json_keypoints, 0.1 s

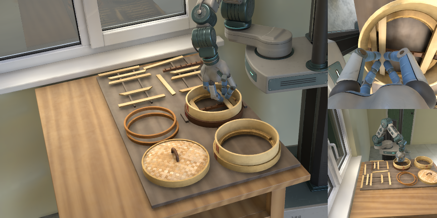R 314 188 67, -24 -5 -97, 82 -55 -17, 17, tips 0 -19 156, 18 0 156, 0 18 156, -18 0 156. Base. Camera 622 1754 1045, -4 -84 -54, -99 11 -8
{"arm": {"points": [342.6, 194.6, 183.8, 298.7, 198.4, 70.6, 329.5, 177.9, 64.2], "thumb": [0.0, -18.5, 156.0], "index": [18.1, 0.0, 155.7], "middle": [0.0, 18.0, 156.0], "ring": [-18.5, 0.0, 156.2]}, "base": [0.0, 0.0, 0.000]}

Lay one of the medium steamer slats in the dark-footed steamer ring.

{"arm": {"points": [341.5, 194.7, 178.8, 304.0, 194.7, 64.2, 322.4, 182.4, 60.4], "thumb": [0.0, -16.1, 155.0], "index": [12.7, 0.0, 153.4], "middle": [0.0, 12.4, 153.9], "ring": [-12.6, 0.0, 153.8]}}
